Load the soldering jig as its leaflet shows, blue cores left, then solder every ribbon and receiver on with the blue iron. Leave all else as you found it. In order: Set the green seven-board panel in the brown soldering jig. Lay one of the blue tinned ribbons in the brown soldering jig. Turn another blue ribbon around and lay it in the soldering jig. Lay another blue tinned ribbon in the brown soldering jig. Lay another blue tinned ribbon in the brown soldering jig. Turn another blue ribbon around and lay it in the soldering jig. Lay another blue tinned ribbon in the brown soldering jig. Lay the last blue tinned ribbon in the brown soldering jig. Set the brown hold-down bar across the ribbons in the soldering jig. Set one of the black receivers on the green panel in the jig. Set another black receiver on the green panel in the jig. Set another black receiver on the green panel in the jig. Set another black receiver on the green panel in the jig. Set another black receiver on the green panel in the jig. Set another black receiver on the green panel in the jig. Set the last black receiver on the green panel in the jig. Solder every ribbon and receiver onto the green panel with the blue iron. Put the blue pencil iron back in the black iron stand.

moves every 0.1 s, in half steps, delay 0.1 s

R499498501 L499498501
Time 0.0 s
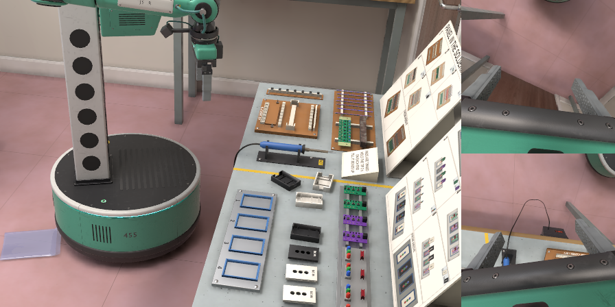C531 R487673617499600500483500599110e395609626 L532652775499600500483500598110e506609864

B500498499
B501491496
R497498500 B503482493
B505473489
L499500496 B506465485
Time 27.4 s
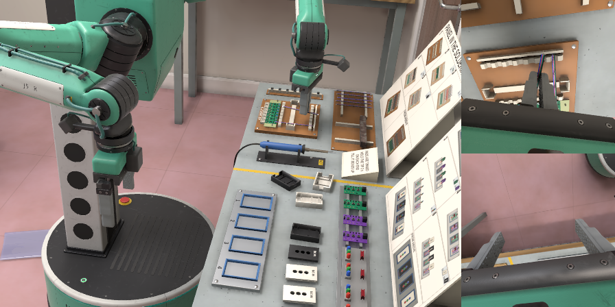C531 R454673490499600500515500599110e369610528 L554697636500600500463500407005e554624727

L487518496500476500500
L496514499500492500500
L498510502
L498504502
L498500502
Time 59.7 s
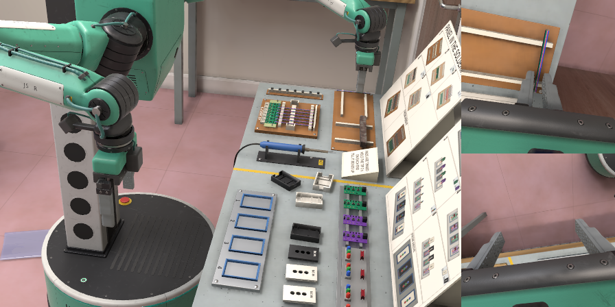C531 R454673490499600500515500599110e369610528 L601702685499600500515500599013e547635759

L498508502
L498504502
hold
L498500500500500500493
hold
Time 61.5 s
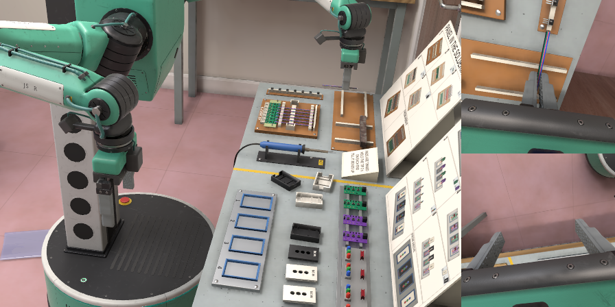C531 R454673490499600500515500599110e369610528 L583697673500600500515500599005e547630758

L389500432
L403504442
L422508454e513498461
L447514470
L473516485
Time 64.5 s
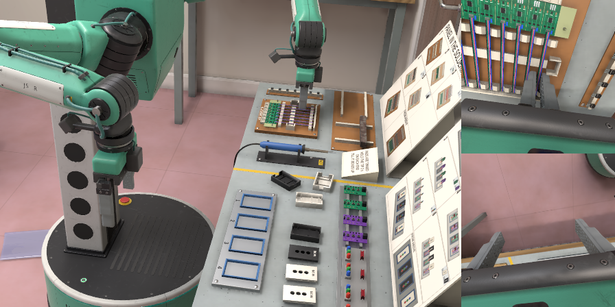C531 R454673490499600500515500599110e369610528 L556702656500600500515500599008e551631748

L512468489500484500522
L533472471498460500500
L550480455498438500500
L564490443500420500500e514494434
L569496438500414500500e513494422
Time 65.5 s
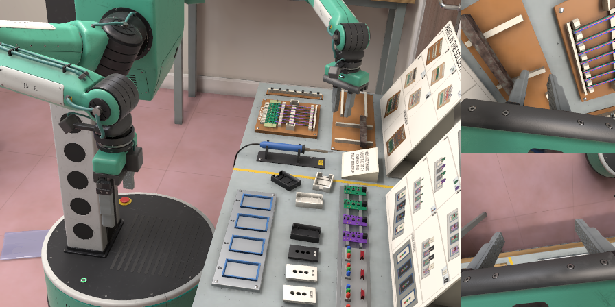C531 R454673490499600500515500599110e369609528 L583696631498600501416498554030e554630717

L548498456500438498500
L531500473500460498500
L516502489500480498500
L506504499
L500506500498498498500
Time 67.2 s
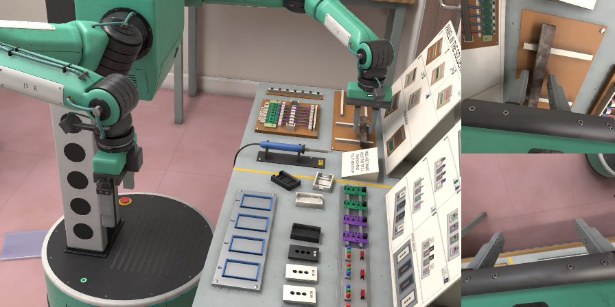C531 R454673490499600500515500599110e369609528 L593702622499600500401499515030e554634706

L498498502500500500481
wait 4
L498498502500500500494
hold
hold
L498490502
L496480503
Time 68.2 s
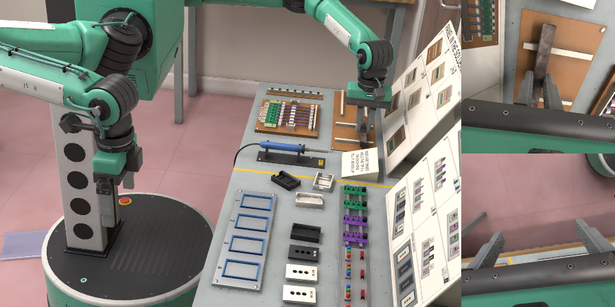C531 R454673490499600500515500599110e369609528 L593702622498600500401498515016e554634706

L491468506
L478464510
L448472524
L418488540e504474560
L398496553e502478573
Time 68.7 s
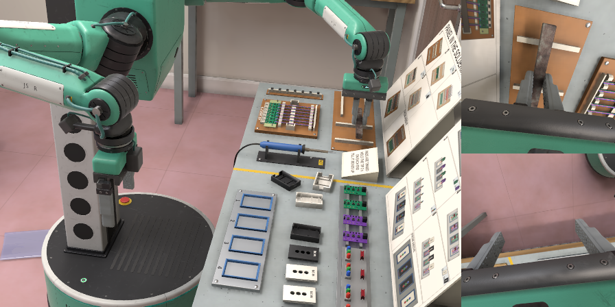C531 R454673490499600500515500599110e369609528 L588697624499600500401499515016e554631711

L386496555e499482576
L384498555e497486566
L386498555
L401498548
L420498538
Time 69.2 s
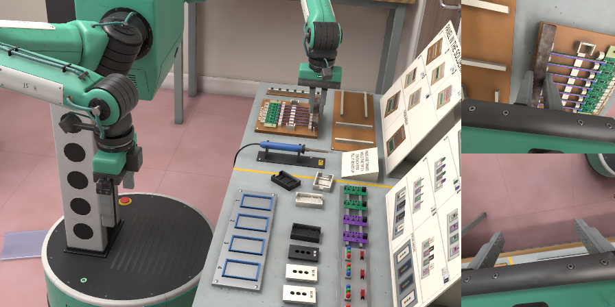C531 R454673490499600500515500599110e369609528 L560696638499600500401499515016e554625730

L448498526
L472500514
L489502506
L496504503
hold
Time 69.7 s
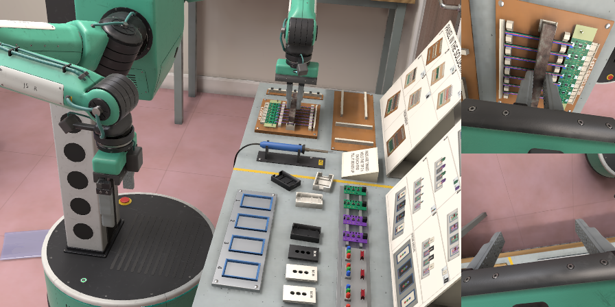C531 R454673490499600500515500599110e369609528 L548697644499600501401499515016e553625735

hold
hold
L498506502
L498516502
L498516502
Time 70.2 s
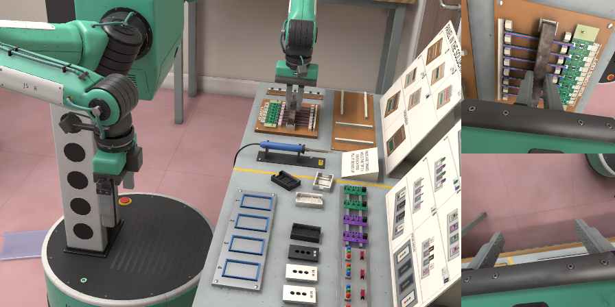C531 R454673490499600500515500599110e369609528 L548699644499600501401499515016e553626735

L498508502
L496502503
hold
hold
hold
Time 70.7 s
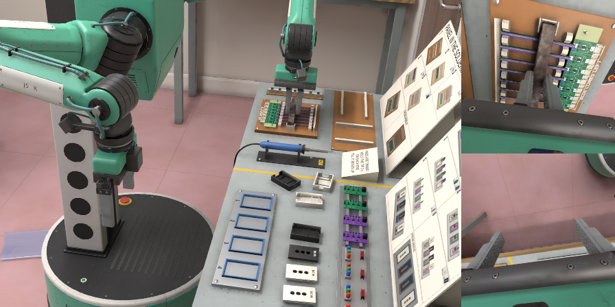C531 R454673490499600500515500599110e369609528 L548701644499600501401499515016e553627735

L500500502500500498510
L500500502500500498508
hold
hold
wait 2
L498490500
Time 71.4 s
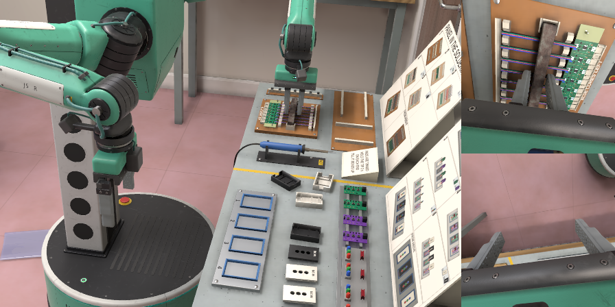C531 R454673490499600500515500599110e369609528 L548701644499600500401499515024e553627735

L496480503500502500500
L496474509500508500500
L495472517500516500490
L489480539500538498500
L486492562497562494500e486494562
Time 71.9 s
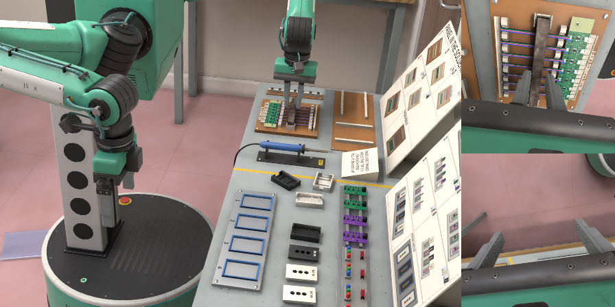C531 R454673490499600500515500599110e369609528 L547696646500600500403500524014e553625737

L481500579497580494500e479498581
L478500586497586494500e473502589
L474500587495590495500e464508599
L476498584495590497500
L476498586496590499500
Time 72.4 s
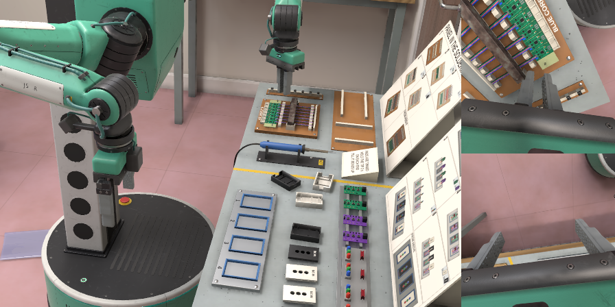C531 R454673490499600500515500599110e369610528 L541696669503600494452507587014e544625764

L476500584496588499500
L477500572496576499500
L481502559496562499500e455508562
L487508539498542500500
L494516520500520500500
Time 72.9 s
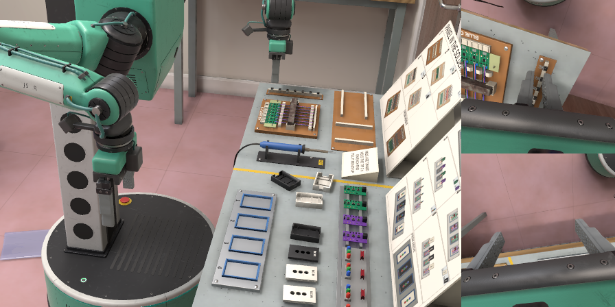C531 R454673490499600500515500599110e369610528 L537696685499599489509511599014e533628782

L497516507502508500500
L498510502
L498504502500500500500
hold
hold
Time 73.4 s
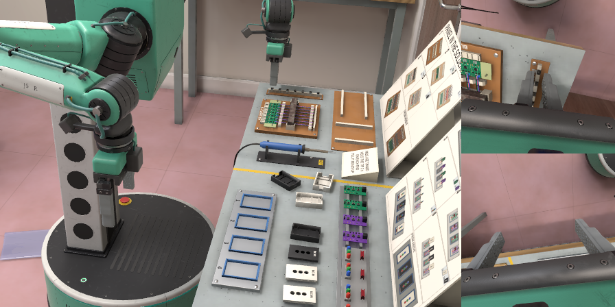C531 R454673490499600500515500599110e369610528 L536699687498599490515511598014e532630784

hold
L500504500500504500500
L500510500500506500500
L500514500500506500500
L498512502
L498510502
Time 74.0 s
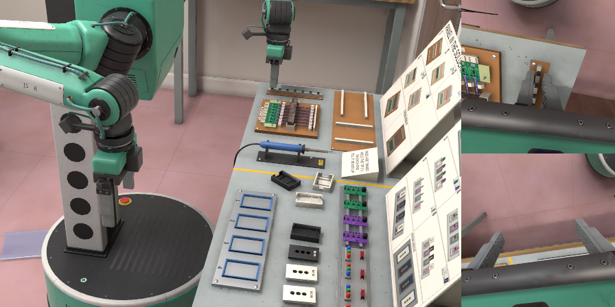C531 R454673490499600500515500599110e369610528 L537701687497599490518511598014e532631784

L498506502
hold
hold
hold
L498500500500500500494
hold
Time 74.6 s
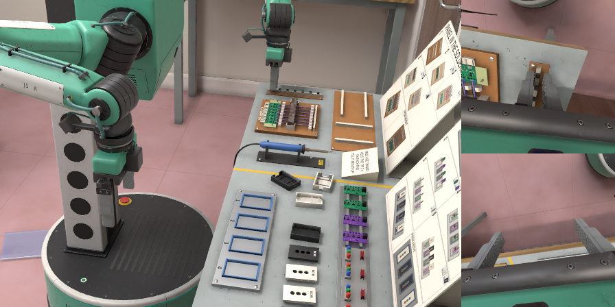C531 R454673490499600500515500599110e369610528 L537703687497599490519511598014e532632784

hold
hold
L498498502500500500497
hold
hold
L498490502
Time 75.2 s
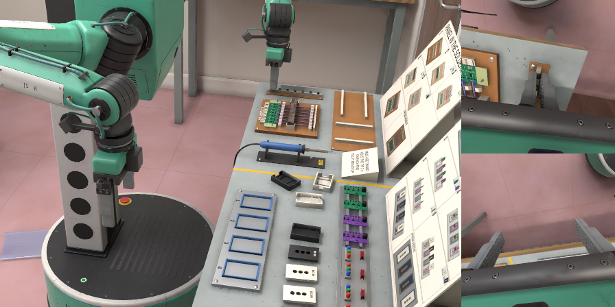C531 R454673490499600500515500599110e369610528 L536703687497599490519510598007e532632784

L498482500498498500500
L497472496500492500500
L498468492500482500500
L496474478502460500500e517478474
L492484467504438499500e530480455
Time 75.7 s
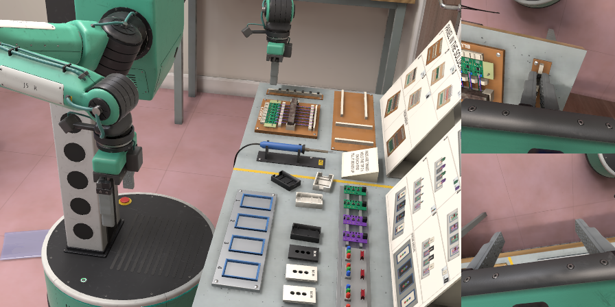C531 R454673490499600500515500599110e369610528 L536698686498599490512510599007e532630783

L492490457506420501500e539482441
L491496453504412501500e540486435
L488498451505408503500e540486433
L486498452505408503500e538488432
L488498451503408506500e533496428
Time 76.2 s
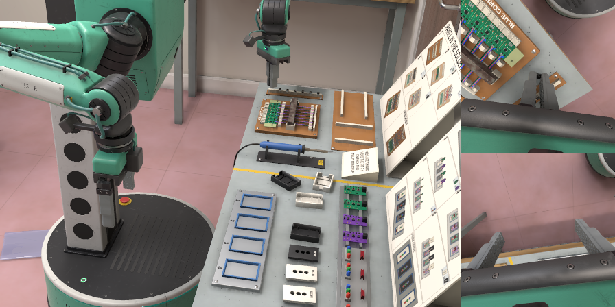C531 R454673490499600500515500599110e369610528 L534696675502600496445505584007e542625768

L486500452503410506500e529496431
L488504460503420506500e522496447
L490508467501436504500
L494512479500458502500
L496516491500480500500
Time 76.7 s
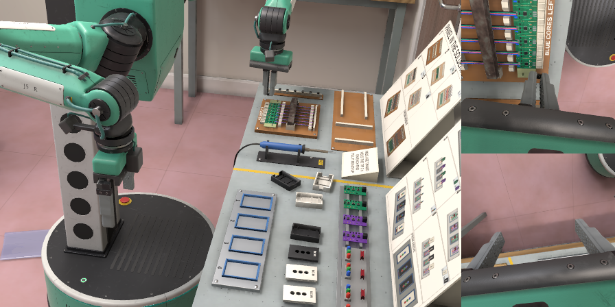C531 R454673490499600500515500599110e369610528 L531697662499600501402499521007e549624751

L498516498498492500500
L498510502
L498504502
hold
hold
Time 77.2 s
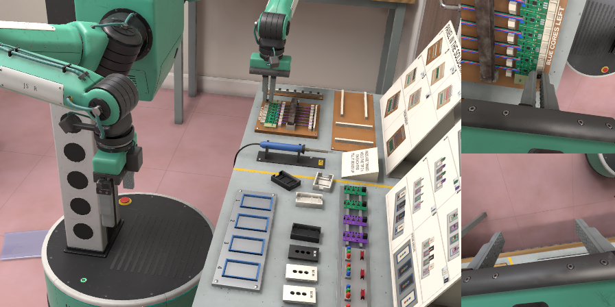C531 R454673490499600500515500599110e369610528 L531700661499600500401499515007e549626751

hold
L500504502
L500510502
L498510502
L498506500
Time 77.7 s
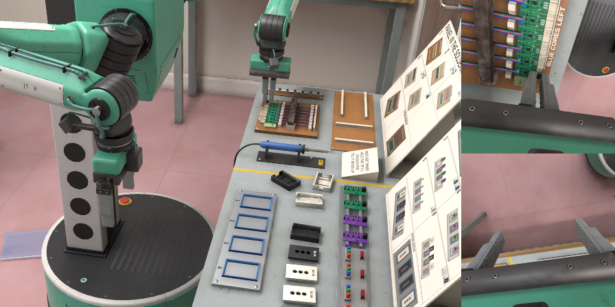C531 R454673490499600500515500599110e369610528 L531702661499600500401499515007e550627751

L498502500
hold
L498500502
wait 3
L498498502500500500506
hold
hold
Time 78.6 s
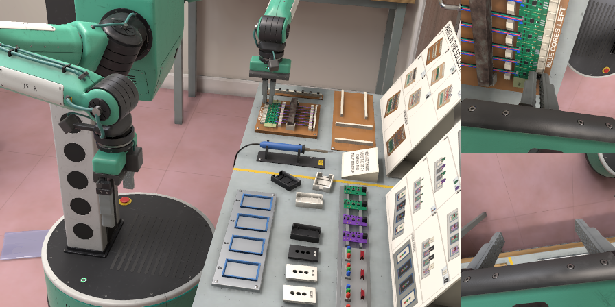C531 R454673490499600500515500599110e369610528 L531702661499600500401499515013e550627750

hold
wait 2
L498490502
L498482502500502500500
L501472504500508498500
L504470509500516498500
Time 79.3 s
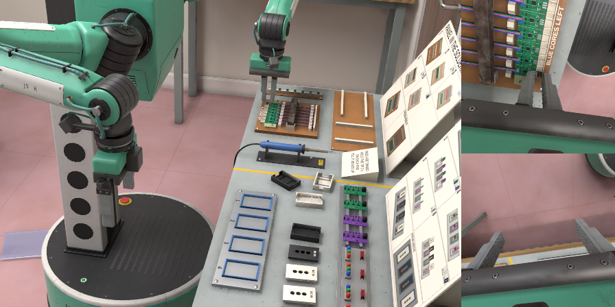C531 R454673490499600500515500599110e369610528 L531699661499600500402499518013e549626751

L509478525499538496500
L514488538499562496500
L519496547497578494500e477500560
L522498551497586494500e473504562
L522498551497590494500e470506565
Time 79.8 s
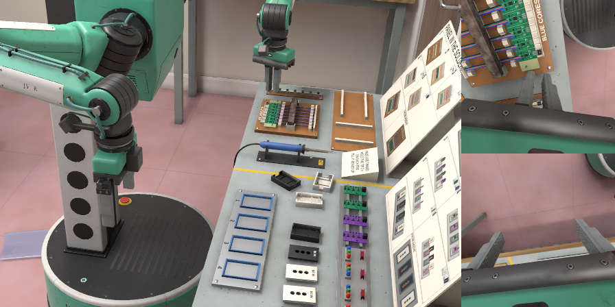C531 R454673490499600500515500599110e369610528 L536696671502600497426504567013e544625763

L520500551495590497500e466510564
L520500551495590497500e462514568
L518500549495588497500e462510565
L515504544496578499500
L513508534496562501500
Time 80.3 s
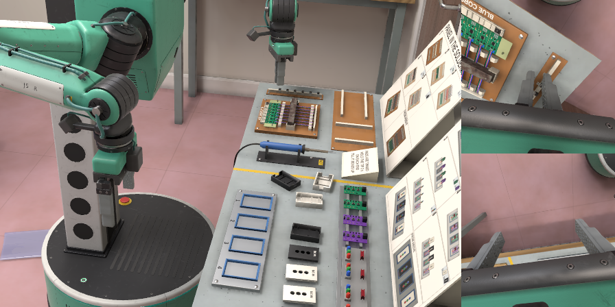C531 R454673490499600500515500599110e369610528 L541696683500600491494509599013e535628780

L509514523498542500500
L505518513498522500500
L499516506500508500500
L498510502
L498504500
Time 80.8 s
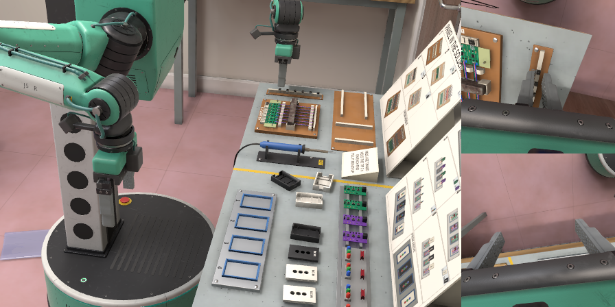C531 R454673490499600500515500599110e369610528 L542700686497599490515511598013e533631783

hold
hold
hold
L498500500500504498500
L498502500500506498500
L498506500500506500500
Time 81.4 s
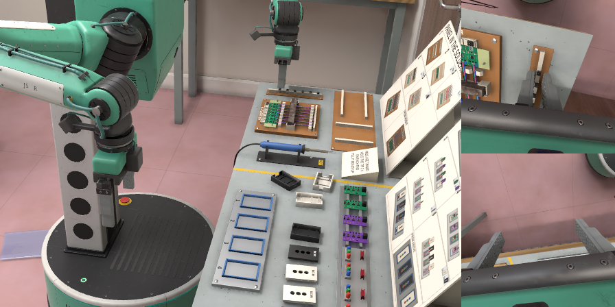C531 R454673490499600500515500599110e369610528 L542701686498599490517510598013e533631783

L500510502
L500510502
L498506502
hold
hold
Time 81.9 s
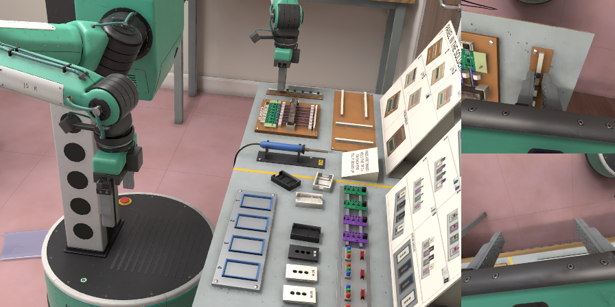C531 R454673490499600500515500599110e369610528 L542703686497599490518510598013e533632782

hold
L500500502498500500495
hold
hold
L498498500500500500497
hold
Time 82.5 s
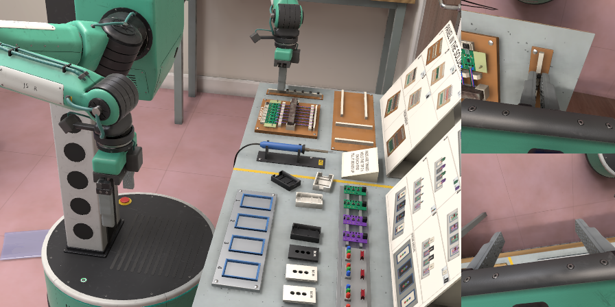C531 R454673490499600500515500599110e369610528 L542703686497599489518511598007e533632783

hold
hold
L498490502
L498480502500498498500
L498472498502492498500
L494470491502484500500
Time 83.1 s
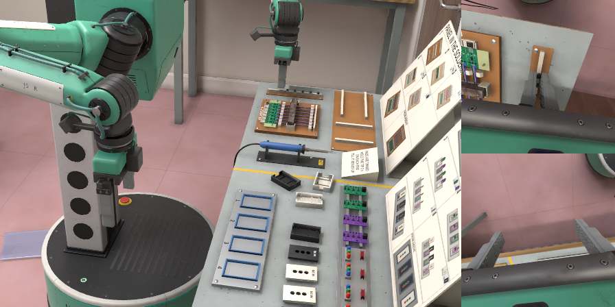C531 R454673490499600500515500599110e369610528 L542700685498599490516511598007e533631783

L489474476502460502500e519480472
L482482461502436502500e530478453
L478490449504420501500e539480439
L477496445504412501500e541486431
L477498443505408503500e542488423
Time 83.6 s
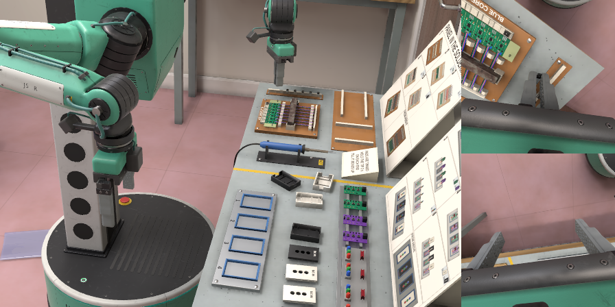C531 R454673490499600500515500599110e369610528 L539696676501600493468507594007e539626774

L475500444505408503500e540488421
L475500446503410506500e533494420
L473500446503410506500e530496423
L477502454501420506500e522500435
L480508461501434504500e517502450
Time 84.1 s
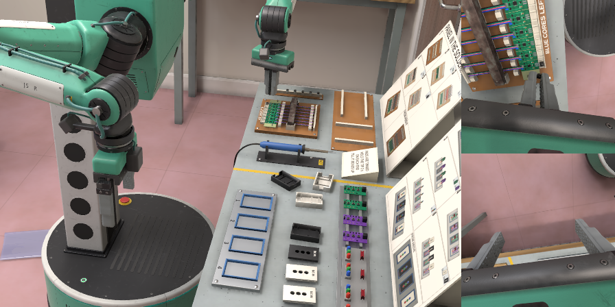C531 R454673490499600500515500599110e369609528 L532696662501600500409501541007e548624754

L490514478500460502500
L494518489500480500500
L497514496498492500500
L498510500
hold
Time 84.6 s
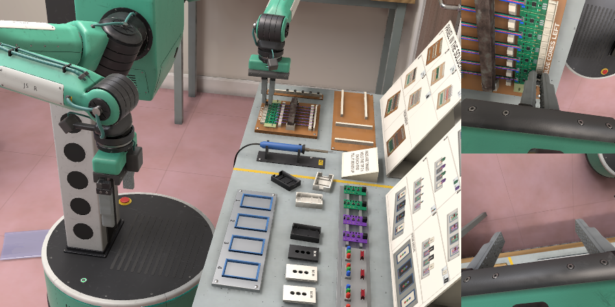C531 R454673490499600500515500599110e369610528 L531700657499600500401499516007e551626745

hold
hold
L499504504
L499510504
L499512504
L498508502
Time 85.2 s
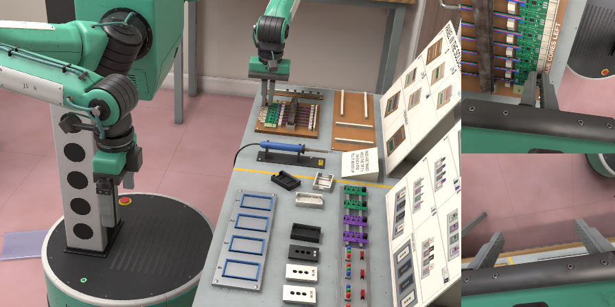C531 R454673490499600500515500599110e369610528 L530702657499600500401499516007e551627746

hold
hold
L500500502500500500506
hold
hold
